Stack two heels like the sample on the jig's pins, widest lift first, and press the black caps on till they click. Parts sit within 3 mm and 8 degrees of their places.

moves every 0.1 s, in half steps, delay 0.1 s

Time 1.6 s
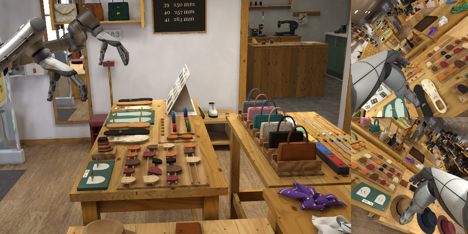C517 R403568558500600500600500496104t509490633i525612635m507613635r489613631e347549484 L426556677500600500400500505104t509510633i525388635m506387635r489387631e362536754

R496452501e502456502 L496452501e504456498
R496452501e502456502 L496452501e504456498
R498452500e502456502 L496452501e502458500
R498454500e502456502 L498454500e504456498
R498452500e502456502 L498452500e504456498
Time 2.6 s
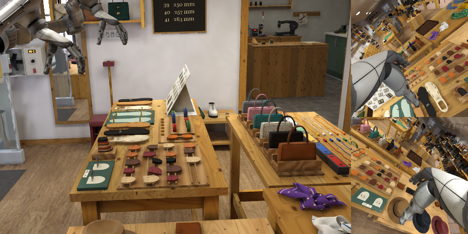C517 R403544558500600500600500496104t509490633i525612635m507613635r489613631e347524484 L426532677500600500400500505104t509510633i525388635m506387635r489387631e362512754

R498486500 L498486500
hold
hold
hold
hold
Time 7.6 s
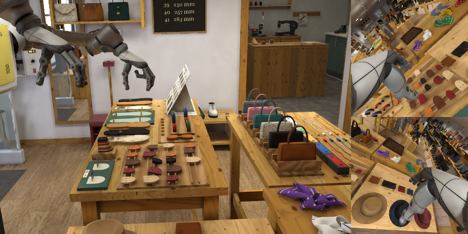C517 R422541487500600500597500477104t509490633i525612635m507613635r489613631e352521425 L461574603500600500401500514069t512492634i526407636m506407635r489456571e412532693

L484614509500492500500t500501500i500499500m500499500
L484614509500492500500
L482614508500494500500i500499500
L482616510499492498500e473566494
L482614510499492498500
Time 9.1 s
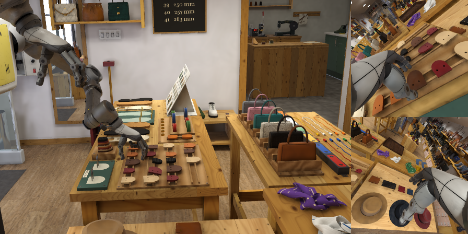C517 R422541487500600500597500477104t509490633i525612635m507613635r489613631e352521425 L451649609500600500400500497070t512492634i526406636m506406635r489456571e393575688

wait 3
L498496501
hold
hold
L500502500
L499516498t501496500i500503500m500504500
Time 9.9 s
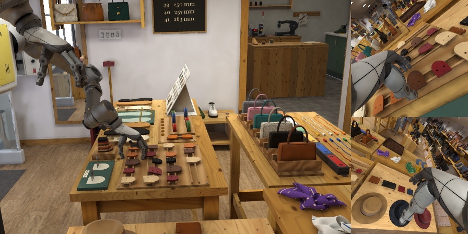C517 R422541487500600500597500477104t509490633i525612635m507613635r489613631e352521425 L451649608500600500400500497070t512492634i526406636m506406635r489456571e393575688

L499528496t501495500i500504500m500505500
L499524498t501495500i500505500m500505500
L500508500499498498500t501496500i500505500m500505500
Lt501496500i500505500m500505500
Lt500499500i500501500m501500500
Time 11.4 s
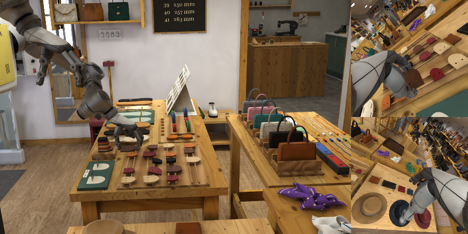C517 R422541487500600500597500477104t509490633i525612635m507613635r489613631e352521425 L446635602501600500400501496058t512487634i526412636m507413635r489455564e395574687

L428498423t501489499e508548436
L428498423t501489499r500499498e504550429
L427502425t501489499r500499499e497552427
L430506428t501489499e495548426
L440514438
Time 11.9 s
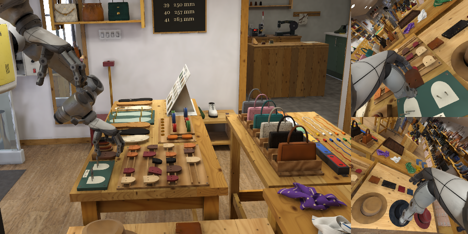C517 R422541487500600500597500477104t509490633i525612635m507613635r489613631e352521425 L428634582501600500400501496058t512487634i526412636m507413635r489454560e396587670

L455518452
L472518473499502503500
L489516491
L496510499
hold
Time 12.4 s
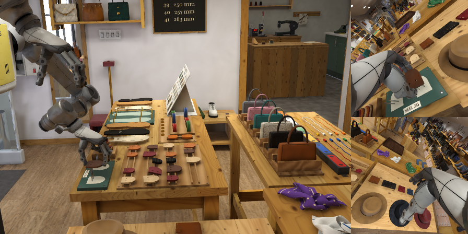C517 R422541487500600500597500477104t509490633i525612635m507613635r489613631e352521425 L418638571500600500400500497058t512487634i526412636m507413635r489454560e393594659

hold
hold
hold
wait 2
L497500505
hold
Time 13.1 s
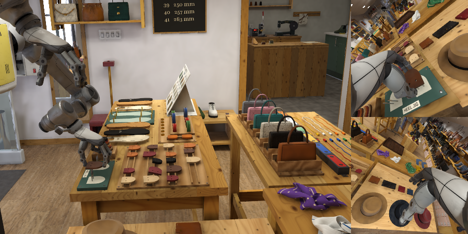C517 R422541487500600500597500477104t509490633i525612635m507613635r489613631e352521425 L418639571500600500400500497058t512487634i526412636m507413635r489454560e393594659

hold
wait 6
L498502501
L498506501
L498512501
L499518503
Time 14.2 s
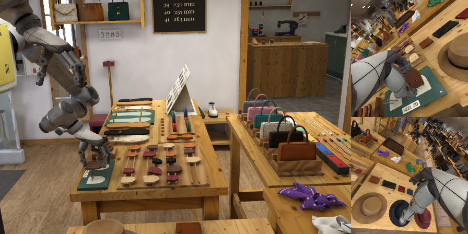C517 R422541487500600500597500477104t509490633i525612635m507613635r489613631e352521425 L418640571500600500400500497058t512487634i526412636m507413635r489454560e393594659

L499532503e497502499
L499544503e496504499
L499548503e491506499
L497546503e491508497
L497528503
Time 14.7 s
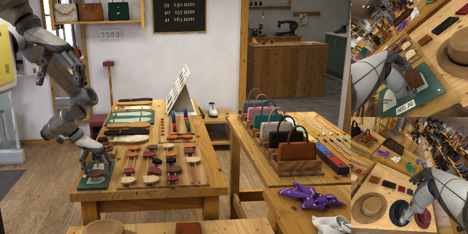C517 R422541487500600500597500477104t509490633i525612635m507613635r489613631e352521425 L418649571500600500400500497058t512487634i526412636m507413635r489454560e391596659

L499510503
hold
hold
Lt501492500i499504500m500504500
Lt500497500i500501500m500501500
Lt500501500i500499500m500499500
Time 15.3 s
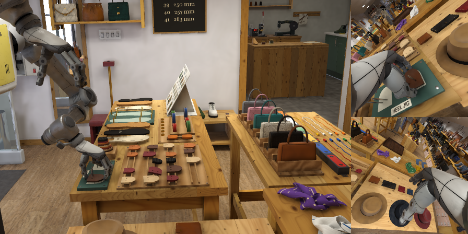C517 R422541487500600500597500477104t509490633i525612635m507613635r489613631e352521425 L418653571500600500400500497058t512487634i526412636m507413635r489453560e390596659

L499498503
Li500499500m500499500
Lt500501500i500499500m500499500
Lt500503500i500497500m500497500
Lt499505500i500495500m500495500r500501503
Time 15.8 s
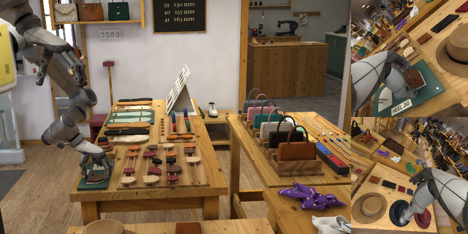C517 R422541487500600500597500477104t509490633i525612635m507613635r489613631e352521425 L418653571500600500400500497062t512489634i526410636m507411636r489453560e390596660

L498498501t499504500r500501506
Lt500502500m500497500r500501506
Li499500500r500501506
L499498503r500501505
L499494503r500501504
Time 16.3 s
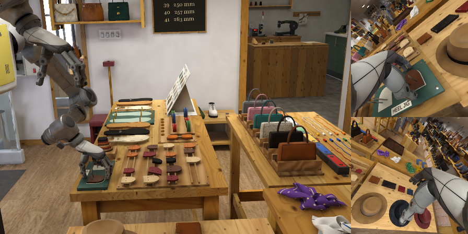C517 R422541487500600500597500477104t509490633i525612635m507613635r489613631e352521425 L418652571500600500400500497071t511493634i526405636m507405636r489455567e390596659

L499476503
L501454502
L508426504e523484499
L521414506e535474499
L557442513e540466508
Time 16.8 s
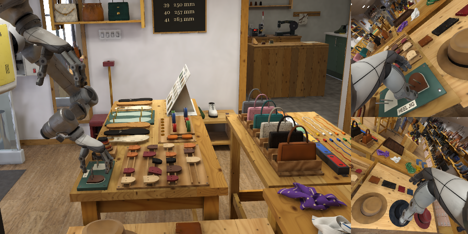C517 R422541487500600500597500477104t509490633i525612635m507613635r489613631e352521425 L419644572500600499400500497071t511493634i525406636m507405636r489456571e392595660

L591484521e539462517
L609508525e536460520
L612514526499500498500e535462516
L612516526e531464511
L612516526e531468505
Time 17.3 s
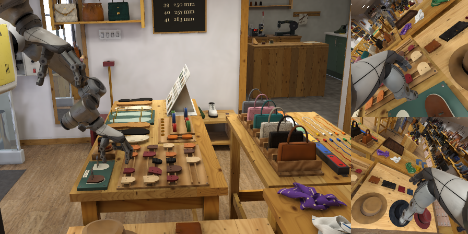C517 R422541487500600500597500477104t509490633i525612635m507613635r489613631e352521425 L441638576499600500400499497071t511493634i525406636m507405636r489456571e401586664

L609514525e529470499
L610516527e529474493
L612516526e529474486
L611518524e529478478
L611518524e530480471
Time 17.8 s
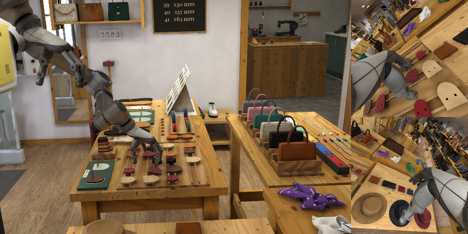C517 R422541487500600500597500477104t509490633i525612635m507613635r489613631e352521425 L470643583499600500400499497071t511493634i525406636m507405636r489456571e409578663

L605520524
L585518521
L559518514
L530512509
hold
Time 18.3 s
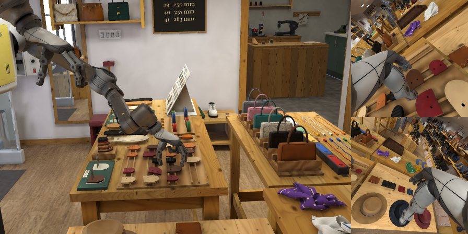C517 R422541487500600500597500477104t509490633i525612635m507613635r489613631e352521425 L494648588499600500400499497071t511493634i525406636m507405636r489456571e415574656

hold
hold
hold
hold
L497500499
L497500499500502500500
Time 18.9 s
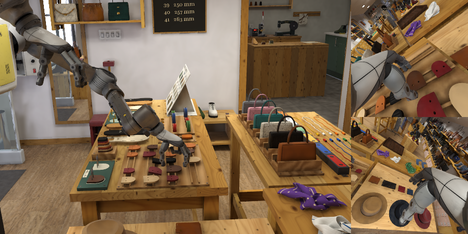C517 R422541487500600500597500477104t509490633i525612635m507613635r489613631e352521425 L496649588500600500400500497071t511493634i525406636m507405636r489456571e415575655

hold
L498498501500500500500
hold
hold
L499512503t501496500i500502500m500504500
L499524503t501495500i500504500m500505500
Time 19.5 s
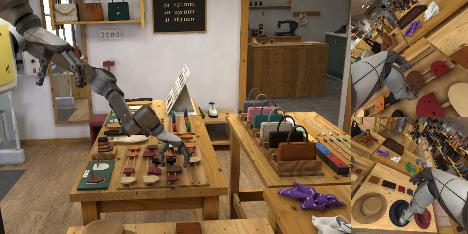C517 R422541487500600500597500477104t509490633i525612635m507613635r489613631e352521425 L496649588500600500400500498071t511493634i525406636m507405636r489456571e415575655

L498522501500498500500t501495500m500505500
L498506501t501495500i500504500m500505500
Lt501495500i500504500m500505500
Lt500501500i500504500m500500499
Lt500498500i500500499m500501499
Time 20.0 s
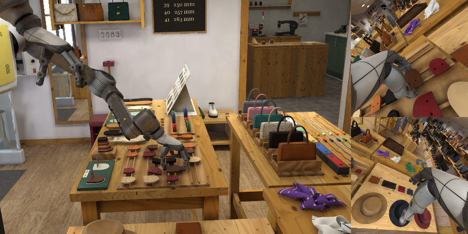C517 R422541487500600500597500477104t509490633i525612635m507613635r489613631e352521425 L496653588500600500400500497060t512488634i525411636m507412636r489456571e414577653

L499496503t500493500i500501500m500503500r500500499
L499478503t501488500i500503500m500505500r500500497
L496454501t501489499i500504500e513478513
L492422502t500490499i499506500m500507499r500500497e519464525
L482404504t500490499r500500497e516458535
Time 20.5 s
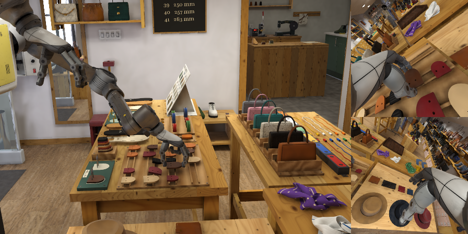C517 R422541487500600500597500477104t509490633i525612635m507613635r489613631e352521425 L495647588500600500400500497059t513486634i526411636m507412636r489456568e415575655

L449426511t500490499r500500497e499474547
L411460519t500490499r500499497e478496556
L390488524t500490499r500499497e464510558
L386494525t500489499r500499497e461514553
L385500523t500489499r500499497e457516548
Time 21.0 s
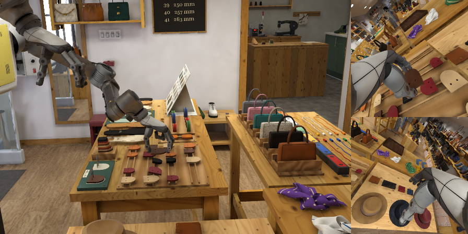C517 R422541487500600500597500477104t509490633i525612635m507613635r489613631e352521425 L477634591501600500400501497058t512487634i525412636m507412636r489455563e412570669

L383502522t500489499e456516544
L385502521t500489499r500499498e457514542
L385502523t500489499e456516540
L384502524t500489499e453518537
L384502524t500489499e452518533
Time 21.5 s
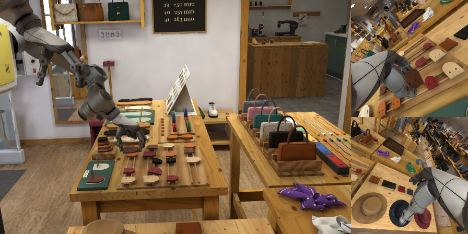C517 R422541487500600500597500477104t509490633i525612635m507613635r489613631e352521425 L448634596501600499400501497058t512487634i525412636m507412636r489454560e400574681

L384502524t500489499e451520529
L387506522t500489499e449522525
L403514519t500489499e454520519
L425520514t500489499
L454522509t500489499
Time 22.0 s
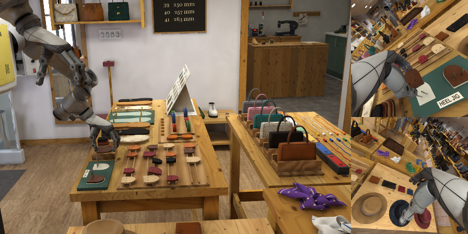C517 R422541487500600500597500477104t509490633i525612635m507613635r489613631e352521425 L421636602501600499400501497058t512487634i525412636m507412636r489454560e387579689

L478518505t500489499
L494510502t500489499
Lt500489499
Lt500489499
Lt500489499
Lt500489499
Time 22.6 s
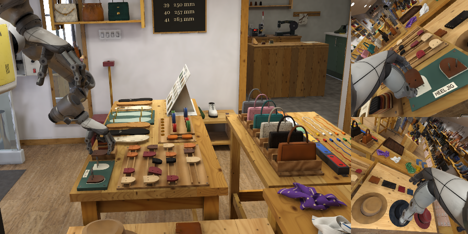C517 R422541487500600500597500477104t509490633i525612635m507613635r489613631e352521425 L417639602500600500400500497058t512487634i525412636m507412636r489454560e383581690

Lt500489499
Lt500489499
L498500501t500489499
Lt500489499
Lt500489499
Lt500489499
L496500501t500489499m500506498
L496504501500502500500t500489499
L496508501t500489499
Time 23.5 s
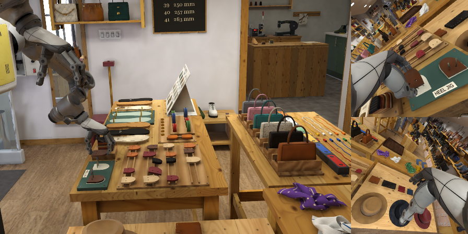C517 R422541487500600500597500477104t509490633i525612635m507613635r489613631e352521425 L417639602500600500400500497058t512487634i525412636m507413635r489454560e383582690

L499512503t500489499m500506499
L499522503t500489499
L498538501t500489499e496508493
L497548499t500489499e495512491
L498550501t500489499e493512492
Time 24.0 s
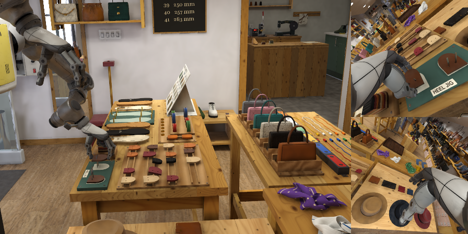C517 R422541487500600500597500477104t509490633i525612635m507613635r489613631e352521425 L417646602500600500400500498058t513487634i525412636m507412635r489454560e381583689

L499540503t500489499e494510494
Lt500489499
L496504501t500489499
Lt500489499
Lt500489499
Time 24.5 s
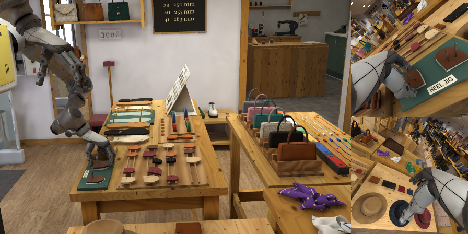C517 R422541487500600500597500477104t509490633i525612635m507613635r489613631e352521425 L417653602500600500400500498058t512487634i525412636m507412635r489454560e380585688

Lt500494500i500503500m500504500
L498498501t500499500i500501500m500501500
Lt500501500i500499500m500499500
hold
Lt500501500i500499500m500499500
Lt500501500i500499500m500499500
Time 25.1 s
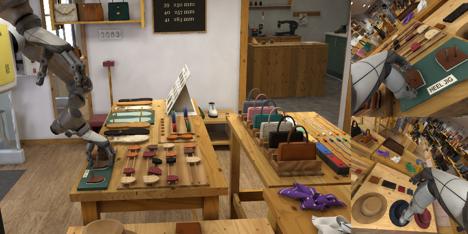C517 R422541487500600500597500477104t509490633i525612635m507613635r489613631e352521425 L417653602500600500400500498062t512488634i525410636m507411635r489454560e380585688

Lt499504500i500495500m500495500
Lt499504500r500502505
Li500497500
Lr500501506
Lr500501506
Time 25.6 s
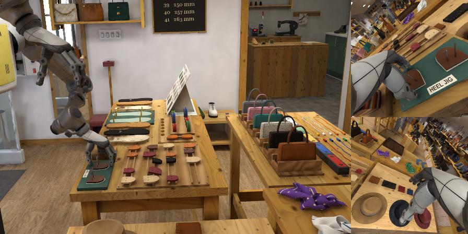C517 R422541487500600500597500477104t509490633i525612635m507613635r489613631e352521425 L417653602500600500400500498070t512492634i526406636m507406635r489455564e380585688

L498498501r500501506
L498488501
L498468501
L502444499
L509418495500498500500e529482499
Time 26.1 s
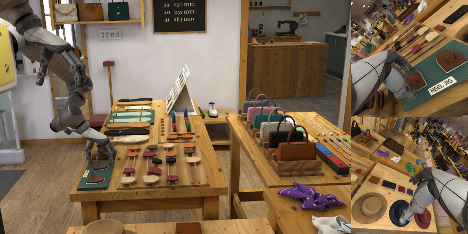C517 R422541487500600500597500477104t509490633i525612635m507613635r489613631e352521425 L417648602500600500400500498071t511493634i526405636m507406635r489457571e380584689

L529422480500496500500e544486481
L560460459500496500500e555500455
L586498442502496499500e558510434
L595514437502496499500e558512426
L595516437499496498500e553508426
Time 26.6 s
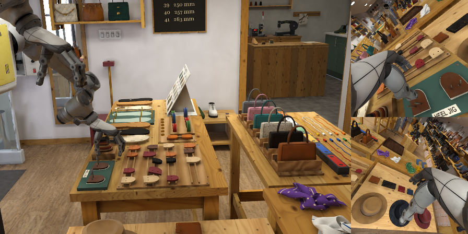C517 R422541487500600500597500477104t509490633i525612635m507613635r489613631e352521425 L431638593500600500400500494071t511493634i526405636m507406635r489457571e391583682

L591518438499496498500e550506427
L591518438499496498500e548504423
L591518438499496498500e545502420
L594520440497496499500e543498419
L594522440497496499500e539496414
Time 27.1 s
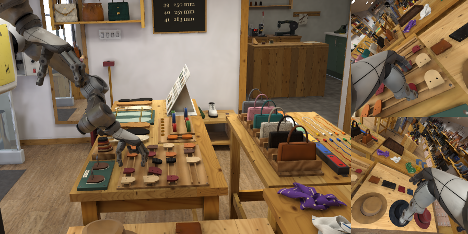C517 R422541487500600500597500477104t509490633i525612635m507613635r489613631e352521425 L456644577499600501400499491071t511493634i526405636m507406635r489457571e404584662

L583522445499496498500e532496418
L562520459e522496432
L540516474e513498456
hold
L503502501
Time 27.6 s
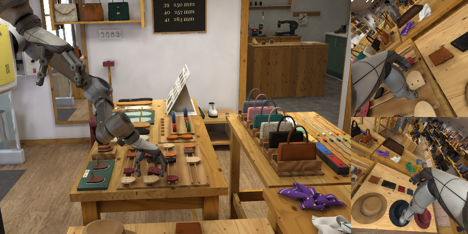C517 R422541487500600500597500477104t509490633i525612635m507613635r489613631e352521425 L473649566499600501401499489071t511493634i526405636m507406635r489457571e411583644

hold
hold
hold
L499514503t500499500m500501500
L499526503500498500500t501496500i500503500m500505500
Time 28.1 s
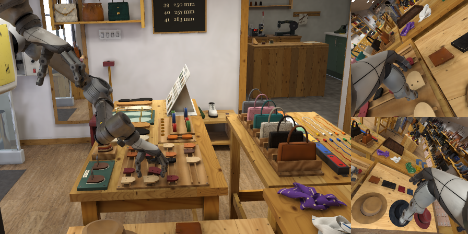C517 R422541487500600500597500477104t509490633i525612635m507613635r489613631e352521425 L473649566500600500401500489071t511493634i526405636m507406635r489457571e411583644

L497522503
Lt501496500i500503500m500505500
L499500503t501496500i500503500m500505500
Lt501496500i500503500m500505500
Lt501496500i500504500m500505500
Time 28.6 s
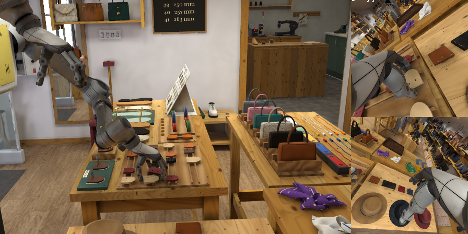C517 R422541487500600500597500477104t509490633i525612635m507613635r489613631e352521425 L473653566500600500401500488059t512487634i525410636m506413635r489457571e410585643

Lt500501500i500504500m501500500
Li500504500m500499500
L499494503i500505500
L497478503t500495500i500501500m500503500
L496456501t501490499i500501499m500505499r500500498
L492424502499502498500t501487499i500503499m500506499r500500497e520474517
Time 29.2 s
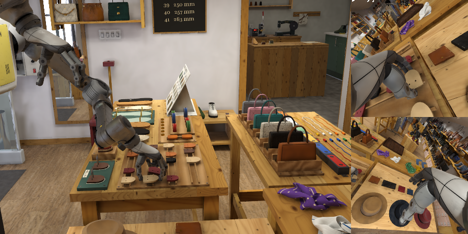C517 R422541487500600500597500477104t509490633i525612635m507613635r489613631e352521425 L473652566500600500401500488058t512489634i526415636m507414636r489457571e410584643

L482406504500504500500t501489499r500500497e523468526
L450424508500504500500t501489500i499506500m500507499r500500497e506482532
L413460510501504502500t500490500r500500497e485506532
L389486513501506502500t501490499r500500497e471522533
L383496515t501489499m500506499r500499497e466528530
